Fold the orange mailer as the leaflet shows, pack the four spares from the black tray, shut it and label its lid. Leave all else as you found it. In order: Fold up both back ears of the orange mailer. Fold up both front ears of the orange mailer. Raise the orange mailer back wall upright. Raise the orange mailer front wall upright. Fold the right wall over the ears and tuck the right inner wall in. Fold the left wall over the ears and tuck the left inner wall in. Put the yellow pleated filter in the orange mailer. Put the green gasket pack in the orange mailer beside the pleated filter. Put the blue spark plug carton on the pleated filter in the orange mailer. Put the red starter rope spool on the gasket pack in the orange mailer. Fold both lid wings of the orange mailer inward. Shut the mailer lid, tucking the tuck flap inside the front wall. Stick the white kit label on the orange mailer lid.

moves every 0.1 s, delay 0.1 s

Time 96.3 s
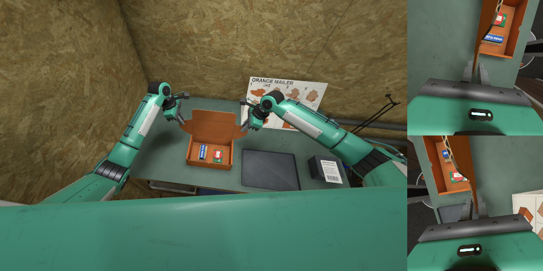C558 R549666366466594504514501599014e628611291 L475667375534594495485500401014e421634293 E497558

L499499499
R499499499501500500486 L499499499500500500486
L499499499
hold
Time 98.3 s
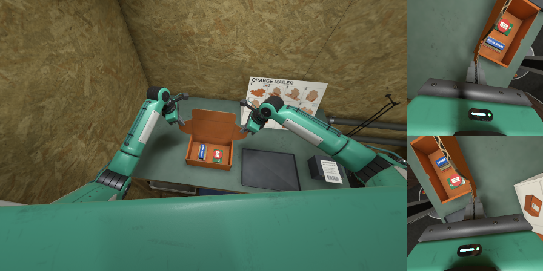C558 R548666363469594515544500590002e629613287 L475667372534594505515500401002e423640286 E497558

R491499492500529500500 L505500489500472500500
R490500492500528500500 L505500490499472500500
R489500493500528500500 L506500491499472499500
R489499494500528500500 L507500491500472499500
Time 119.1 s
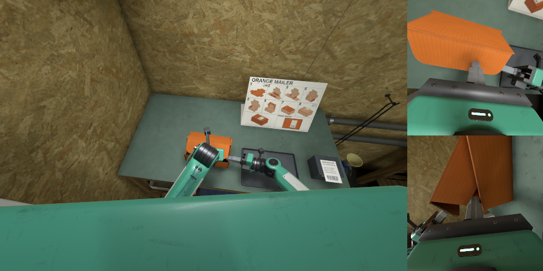C558 R532689338411526537524597490000e615639239 L512674336517586548598491482000e449654240 E497558

R513482532496495487500
R508482544495494484500
R506483545495494482500
R495484539495493482500
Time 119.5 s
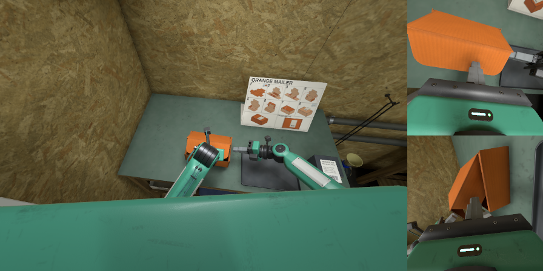C558 R539682350414543529541590487000e627629255 L512673337517586548598491482000e449654241 E497558

R482486532495493481500
R468490523495494482500
R462495514496495484500
R470501503497496489500
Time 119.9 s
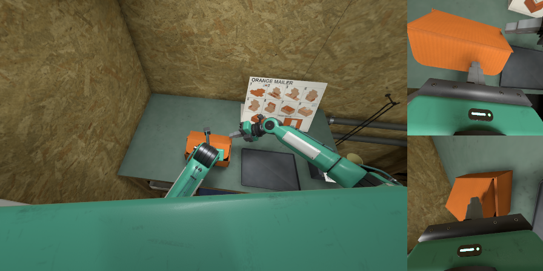C558 R533676364427566517565575486000e625622279 L512673336517586548598491482000e449654240 E497558

R483505495498498494500
R493505492
R497503494
hold
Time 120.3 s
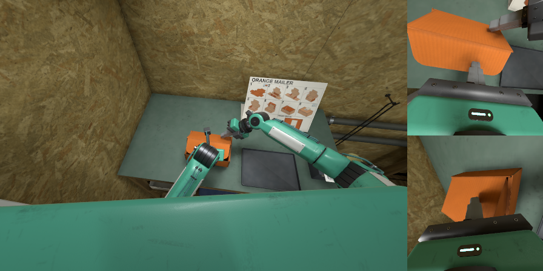C558 R524678364434574512573567486000e620623286 L512673336517586548598491482000e449654240 E497558

hold
hold
hold
R499502501 L500504505
R499505502 L501510509500501500500
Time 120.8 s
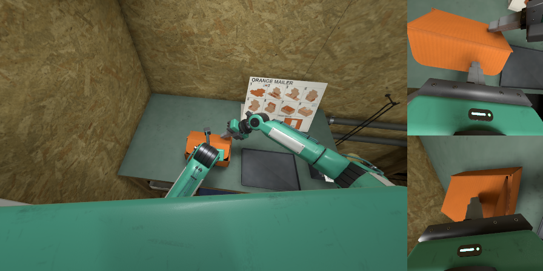C558 R524678363434574512573567486000e619623286 L512673336517586548598491482000e449654240 E497558

R499506501 L501512508
R499505498 L501512506
R498503496 L501510505500500500500
R498503495500500499500 L500509505499500500500
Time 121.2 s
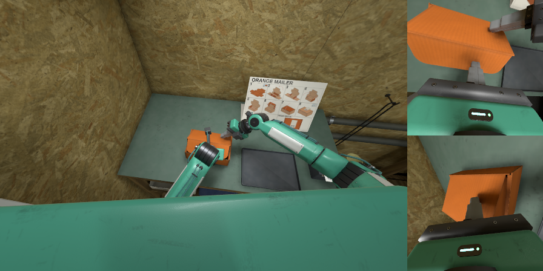C558 R524680365434574512573567486000e619624286 L513678339517587547598492481000e449654242 E497558

R498503495 L500508504
R498503495 L500507503
R498502495 L500506503499500500500
R498502495500500500500 L500505503
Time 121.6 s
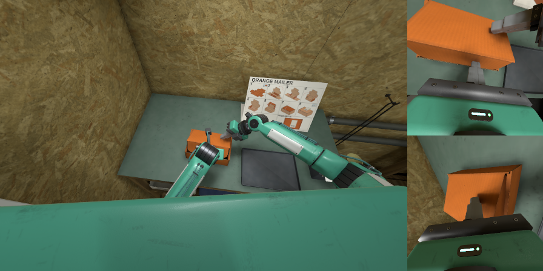C558 R524681364434574513573567486000e619624286 L513682340516587546598491481000e449654243 E497558

hold
L499501501500500500500
hold
hold
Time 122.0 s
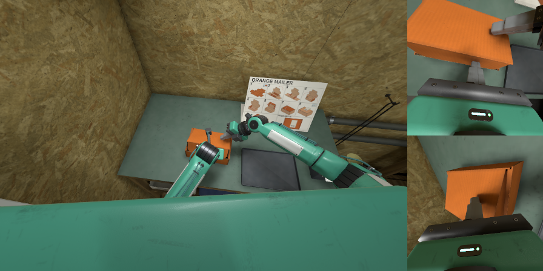C558 R524681363434574513573567486000e619624285 L513683341516588544598492481000e450654244 E497558

L500500502
R499500497 L500500504
L500500506
L500500505
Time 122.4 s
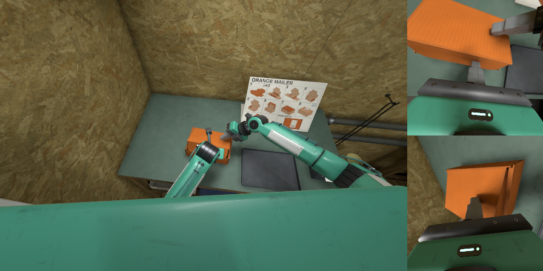C558 R524681363434574513573567486000e619624286 L514684342516588544598492481000e450654245 E497558

R499500498 L500500503
hold
L499499501
hold
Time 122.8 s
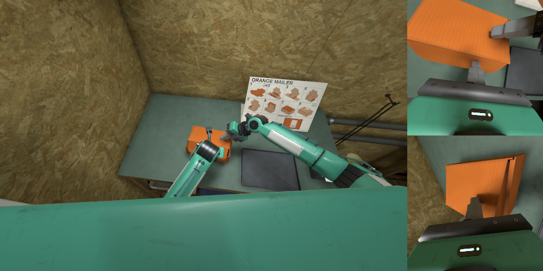C558 R524681363434574513573567486000e619624285 L514684343516588544598492481000e450654245 E497558

R499500498
R499500498500500500513
R500493502 L497499498502502499500
R503484508501499501529 L495498493503504499500
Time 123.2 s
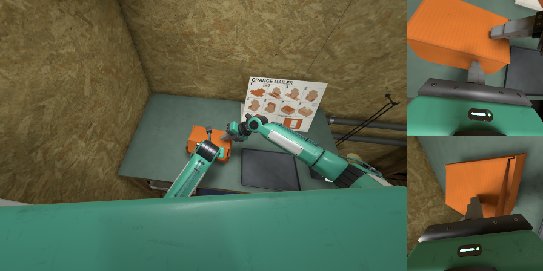C558 R524681363434574513573567486007e619624285 L514684343516588544598492481000e450654245 E497558

R505484516508495504500 L495499492503504499500
R508493520516491508523 L497500495
R510501521520489511500 L498501498501501500500
R511504520521489512522
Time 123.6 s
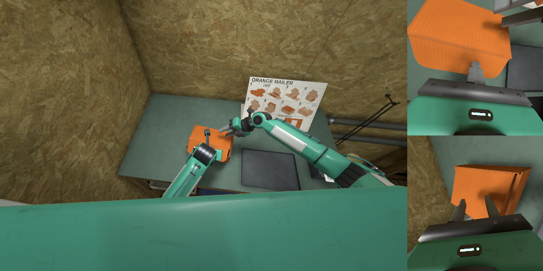C558 R526677369429568517569572500055e620623285 L513684341519586547597491476000e447654243 E497558

R510505520521489511500
R509507518521489511508
R505513512517491508500
R501521504511495505500
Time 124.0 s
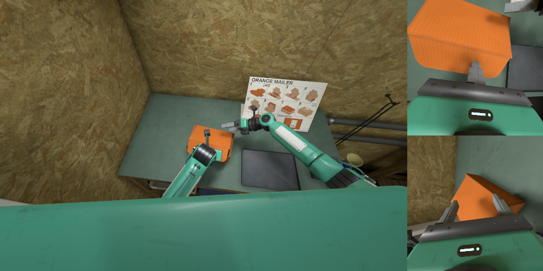C558 R531679378415549522553578533084e613630282 L512684341519586547597491476000e446654243 E497558

R498522498506497502500
R497521495
R497514496
R498508497
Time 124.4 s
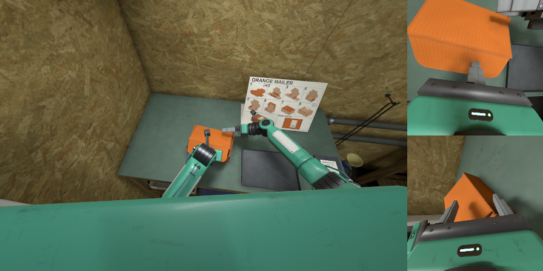C558 R532689378412542522548576544084e606635282 L512684341519586547597491476000e446654243 E497558

hold
hold
R502499499500502500500 L501503502499501500500
R505499499 L503507506498503500500
